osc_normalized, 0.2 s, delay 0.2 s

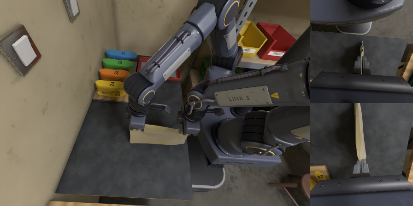R 447 138 903, 0 -3 -100, 1 100 -3, 2. L 269 141 904, 0 -3 -100, 1 100 -3, 2. Base. Camera 423 419 1414, -6 -62 -78, -99 -4 10

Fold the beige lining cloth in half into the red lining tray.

[0.002, -0.298, 0.025, -0.046, 0.003, 0.001, 0.91, 0.004, -0.300, 0.022, -0.047, -0.006, 0.004, 0.92, 0.000, 0.000, 0.000]
